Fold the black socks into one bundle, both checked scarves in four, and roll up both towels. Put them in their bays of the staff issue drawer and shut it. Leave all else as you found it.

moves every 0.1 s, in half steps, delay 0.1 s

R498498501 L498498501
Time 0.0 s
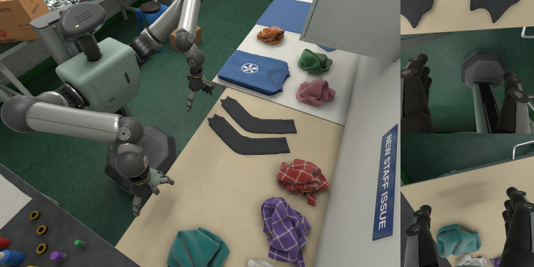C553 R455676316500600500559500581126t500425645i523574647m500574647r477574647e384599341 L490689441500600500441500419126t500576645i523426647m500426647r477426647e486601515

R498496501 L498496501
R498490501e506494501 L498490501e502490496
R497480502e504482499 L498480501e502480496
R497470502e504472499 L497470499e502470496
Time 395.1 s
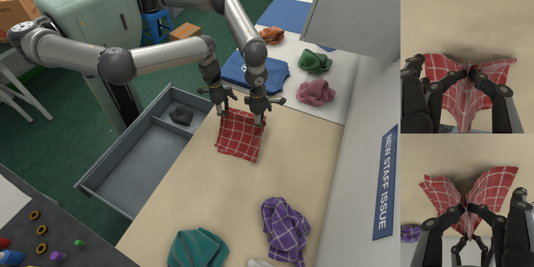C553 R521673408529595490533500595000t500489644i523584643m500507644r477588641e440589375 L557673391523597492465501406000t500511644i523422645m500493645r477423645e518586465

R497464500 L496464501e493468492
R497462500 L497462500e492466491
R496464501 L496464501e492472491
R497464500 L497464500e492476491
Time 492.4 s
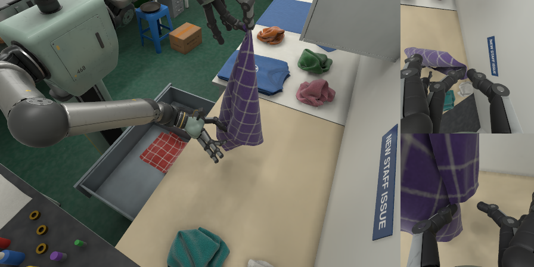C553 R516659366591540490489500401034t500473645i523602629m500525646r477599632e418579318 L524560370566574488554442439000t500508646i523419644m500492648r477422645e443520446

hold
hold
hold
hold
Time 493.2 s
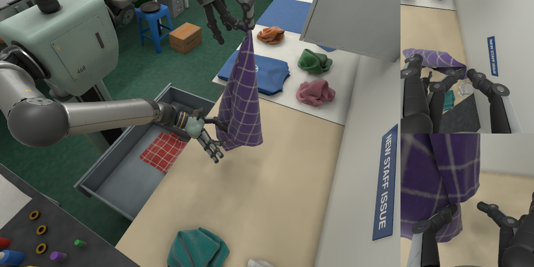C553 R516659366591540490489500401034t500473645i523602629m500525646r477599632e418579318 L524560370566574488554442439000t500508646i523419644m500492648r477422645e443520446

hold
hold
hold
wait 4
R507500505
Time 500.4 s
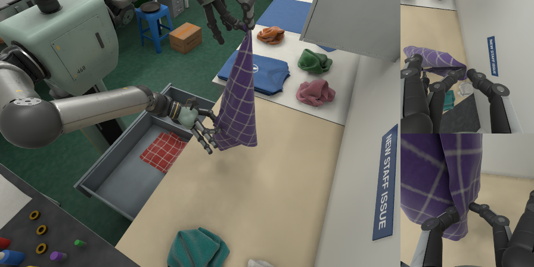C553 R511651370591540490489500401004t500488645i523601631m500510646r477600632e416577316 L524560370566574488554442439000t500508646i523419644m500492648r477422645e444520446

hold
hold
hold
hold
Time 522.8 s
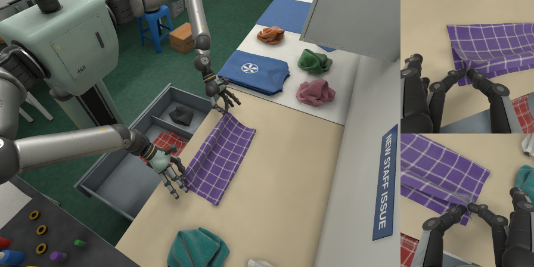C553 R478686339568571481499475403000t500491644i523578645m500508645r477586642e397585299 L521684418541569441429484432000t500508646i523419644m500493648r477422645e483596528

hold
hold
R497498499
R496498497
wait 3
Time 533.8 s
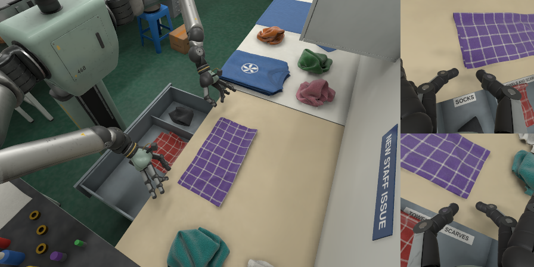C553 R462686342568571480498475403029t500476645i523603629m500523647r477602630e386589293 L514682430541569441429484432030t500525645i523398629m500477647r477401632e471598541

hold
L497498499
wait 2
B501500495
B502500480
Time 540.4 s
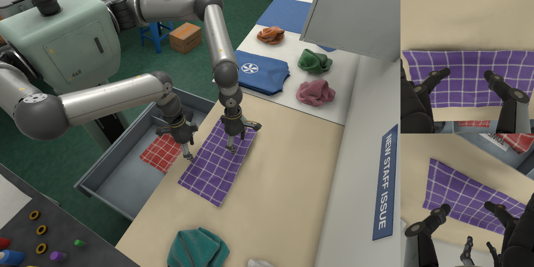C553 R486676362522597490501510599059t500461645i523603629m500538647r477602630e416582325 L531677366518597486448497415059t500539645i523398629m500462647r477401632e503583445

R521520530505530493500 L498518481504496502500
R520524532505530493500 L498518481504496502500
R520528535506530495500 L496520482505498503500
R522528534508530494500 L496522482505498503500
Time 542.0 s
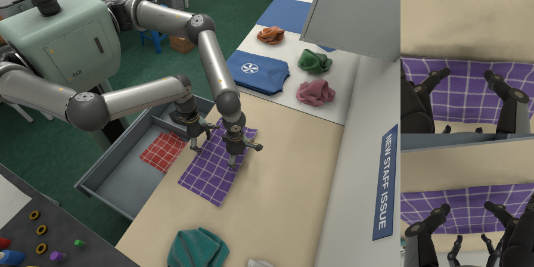C553 R497692378525596488547499588059t500461645i523603629m500538647r477602630e427598341 L532691357514599494453501412059t500539645i523398629m500462647r477401632e496593426

R495510504 L499508498
hold
L497498500
hold
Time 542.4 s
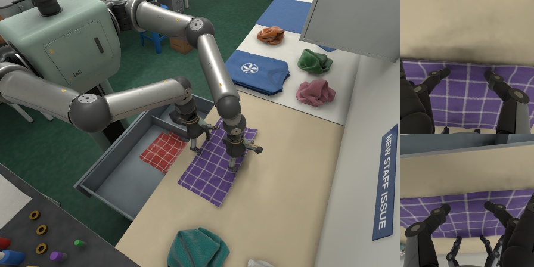C553 R497695379525596488547499588059t500461645i523603629m500538647r477602630e427600342 L532694356514599494453501412059t500539645i523398629m500462647r477401632e496595425

L496498501
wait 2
R497504500 L497504500
R497512500 L497512500
R497516500 L496514501
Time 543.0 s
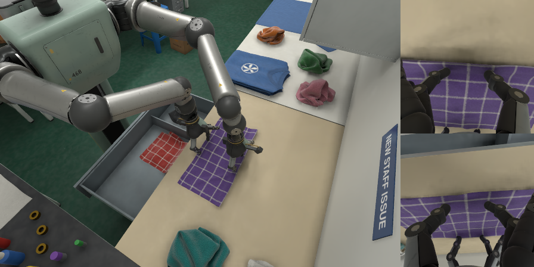C553 R497695379525596488547499588059t500461645i523603629m500538647r477602630e427600342 L532694356514599494453501412059t500539645i523398629m500462647r477401632e495595425

R497514500 L497512502
L498506501
hold
hold
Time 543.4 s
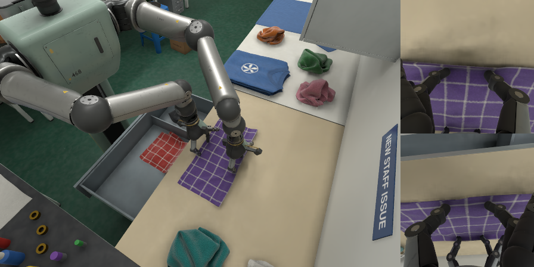C553 R496697379525596488547499588060t500461645i523603629m500538647r477602630e427601342 L532697356514599493453501412059t500539645i523398629m500462647r477401632e495597425

Rt500502500m500497500 Lt500499500m500502500r500496497
Rt500506500i500498502m500491499r500499500 Lt500495500i500502502m500508499r500498498
Rt500510499i500495505m500485498r500496503 Lt500491499i500506505m500514498r500502501
Rt500511498i500492506m500485497r500493506 Lt500490498m500514497r500506505
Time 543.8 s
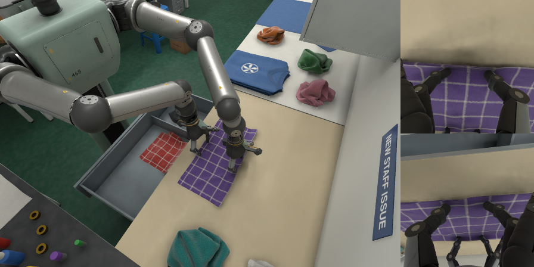C553 R496697379525596487547499588054t500462645i523602630m500534646r477600632e427601342 L532697356514599493452501412055t500539645i523398630m500466646r477399631e495597425

Rt500513498i500493506m500487497r500494505 Lt500487498i500506505m500514497r500506505
Ri500494505m500494499r500495503 Lt500490499i500506505m500507499r500506505
Rt500506500i500497502r500498501 Lt500494500i500504503m500502500r500504502
Rt500499501i500502498m500505502r500504497 Lt500500501i500499499m500495502r500498498
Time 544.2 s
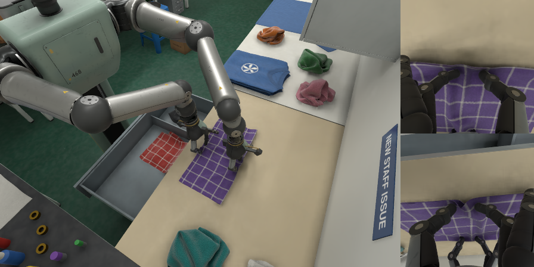C553 R496698379525596487547499588029t500473643i523594636m500520644r477591639e427602342 L532697356514599493453501412031t500529644i523406636m500480644r477406636e495597425

Rt500494502i500504496m500510503r500511492 L497502502t500504501i500493494m500490502r500492493
Rt500493501i500507495m500511502r500510492 Lt500506501i500491492m500489502r500490492
Rt500493501m500508501 Lt500506501
Rt500493501i500506495m500506501r500504496 Lt500506502i500496497
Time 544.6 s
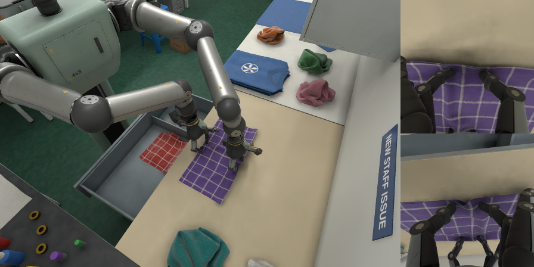C553 R497697379525596488547499588040t500470644i523594636m500528646r477599632e427602343 L532697357514599493453501412041t500530644i523400631m500471646r477400631e495597425

Rt500493501m500505501 Lt500506502
Ri500504497r500504497 Lt500507502m500498501
Rt500501501i500506494m500498500r500503497 Lt500503501m500501500
Rt500506499i500505496m500492498r500501499
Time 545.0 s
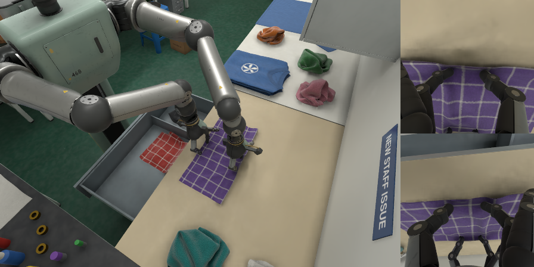C553 R497697379525596488547499588047t500466645i523597634m500531646r477601631e427602342 L533697357514599493453501412045t500531645i523397629m500468647r477398629e495597425

Rt500510498i500500499m500486497r500495504 Lm500502500
Rt500511498i500496503m500486497r500494505
R498502501t500511498i500494505m500487497r500494505 Lt500500501m500503500
Rt500508499i500493505m500494499r500494505 Lt500496500i500501501m500507499r500501501
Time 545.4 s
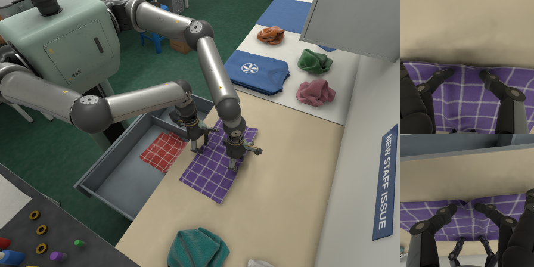C553 R496698379525596487547499588026t500474643i523596634m500518644r477597634e427602342 L532697356514599493453501412043t500530644i523397629m500470647r477398629e495597425

Rt500504500i500493505m500499501r500493505 Lt500490498i500504504m500515496r500505504
Rt500502501m500502502r500493505 Lt500488497i500508506m500518495r500506505
Rt500500501i500499501m500503502r500497502 Lt500488497i500507506m500514496r500506505
Rt500497502i500506496m500506502r500505497 Lt500493499i500506505m500506499r500506505
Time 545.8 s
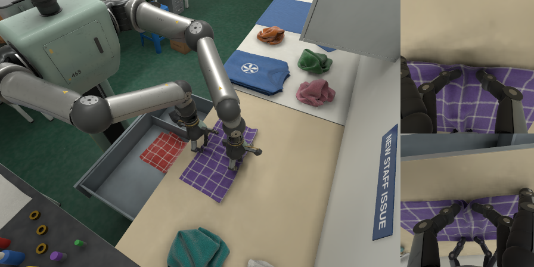C553 R496698379525596488547499588019t500479643i523589640m500516644r477590639e427602342 L532697356514599493453501412020t500522643i523403634m500485643r477402633e495597425

Rt500494502i500509493m500509502r500509493 Lt500497501i500507505m500499502r500506505
Rm500509501r500512490 Li500505504m500496503r500507505
Rt500493501m500507501r500508493 Li500502501r500506504
Rt500493501i500505496r500505495 Lt500500501m500497501r500501501
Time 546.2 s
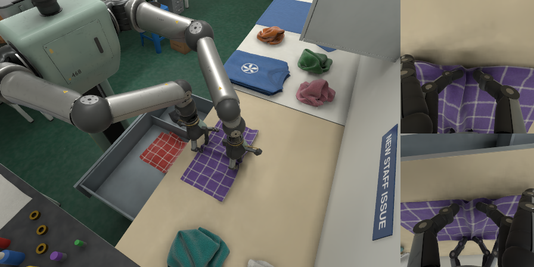C553 R496697379525596488547499588029t500477644i523595636m500524646r477599632e427602342 L532697356514599493453501412015t500519643i523409639m500486644r477409638e495597425

Rt500493501i500504497m500504500 Li500497498m500497501
Rt500493501i500504496 Li500498498r500497497
Rt500499501i500505495m500499500r500501500 Lt500501501i500498498m500498501r500496497
Rt500505499i500503497m500490498r500500501 Lt500504501i500496496m500496501r500492494
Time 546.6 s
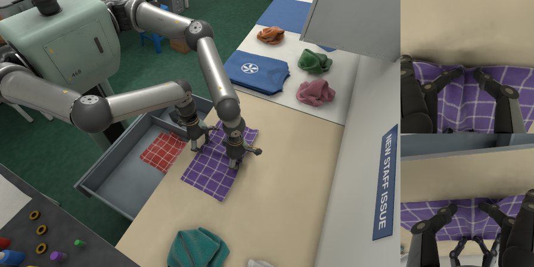C553 R497697379525596488547499588036t500473644i523597634m500527646r477602629e427602343 L532697356514599493453501412018t500519644i523407637m500483645r477409639e495597425

Rt500512498i500501499m500481495r500496503 Lt500506501i500491493m500494501r500492494
Rt500516495i500498501m500475491r500494505 Lt500507501m500494501
Rt500513497i500496503m500484495r500494505 Lt500508502i500494495r500496497
Rt500506499i500496503m500495500r500494505 Lt500508502r500496496
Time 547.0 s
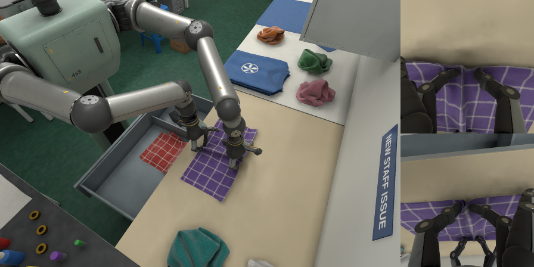C553 R496698379525596488547499588005t500484642i523593637m500507640r477599632e427602342 L532697357514599493453501412024t500520643i523400631m500478646r477402633e495597425

Rt500499502i500498502m500507505r500494505 Lt500508502m500497500r500496496
Rt500498502i500502499m500507504r500496503 Lt500504502m500500501
Rt500495502i500504497m500510503r500502498 Lt500500501m500504500
Rt500492503i500505496m500511503r500508494 Lt500496500i500503503m500510498r500498498
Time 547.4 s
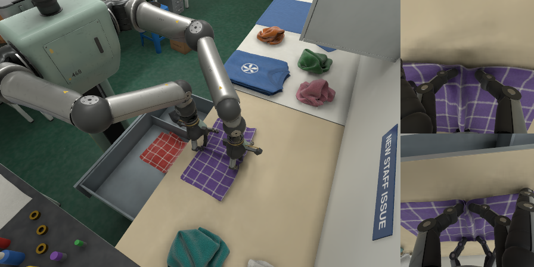C553 R496698379525596488547499588007t500486643i523591639m500511644r477593637e427602342 L532697357514599493453501412028t500522644i523398629m500476647r477402633e495597425

Rt500491502i500511491m500510502r500510492 Lt500493498i500505505m500514495r500502501
Rt500490502 Lt500495499i500506505m500509497r500504503
Rt500490502m500505501r500503497 L497502502t500497500i500506505m500502500r500504503
Rt500491502i500506494m500504501 Lt500499501i500506505m500498502r500501500
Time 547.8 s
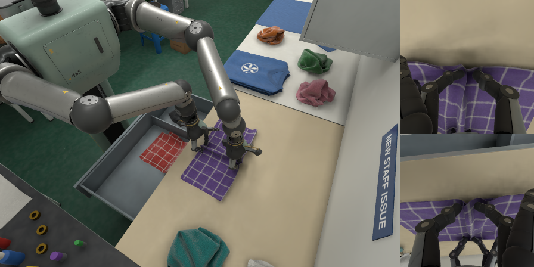C553 R497698379525596488547499588022t500480644i523598633m500520646r477602630e427602342 L532697356514599493453501412012t500518643i523403634m500488643r477408638e495597424

Rt500492502 Lt500500501i500505504m500497502r500497498
Rt500497502i500503497m500500501 Li500503502
Rt500501500i500503498m500495499 Lt500501501i500499499m500497501r500492494
Rt500508498i500501499m500487496r500496504 Lt500502501i500494495m500496501r500493494
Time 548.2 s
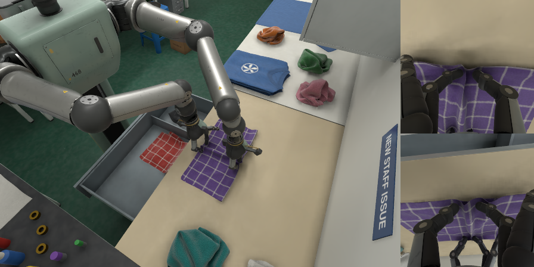C553 R497697379525596488547499588027t500477645i523599632m500522647r477602629e427602342 L532697356514599493453501412015t500518644i523408638m500485645r477407638e495597425

Rt500513496i500497503m500480492r500494505 Lt500503501i500491493m500495501r500493494
Rt500514495i500494505m500481492r500494505 Lt500502501i500492493m500498501r500493494
Rt500511496i500494505m500487495r500494505
Rt500503500i500494505m500500502r500494505 Lm500501500r500494495
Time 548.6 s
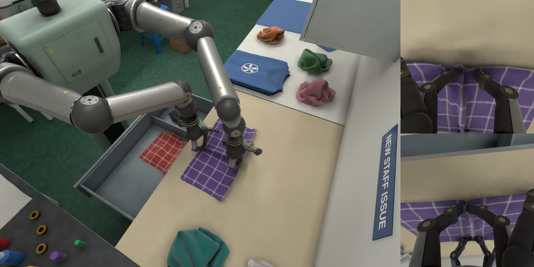C553 R496698379525596488547499588000t500487642i523597634m500505640r477597634e427602342 L532697356514599493453501412019t500519644i523399631m500482646r477403634e495597425

Rt500499502i500494504m500506504r500493505 Lt500496499i500498498m500508497r500497497
Ri500497502r500496503 Lt500491497i500501500m500516494r500501501
Ri500501499m500504502r500499500 Lt500487495i500503503m500520491r500506505
Ri500505496r500501499 Li500505504m500515494r500506505
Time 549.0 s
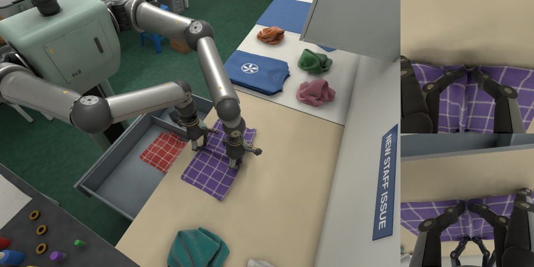C553 R496698379525596488547499588005t500487643i523588641m500509644r477591639e427602342 L532697356514599493453501412006t500515643i523404635m500491643r477400632e495597425

Rt500502500m500497499 Lt500489496i500504503m500513494r500507505
Rt500503500i500503498m500495499r500495503 Lt500491497i500504503m500511496r500506505
Rt500507498i500503498m500489496r500495503 Lt500486494i500504502m500518491r500506504
Rt500513495m500482491r500495503 Lt500486494i500503502r500507504
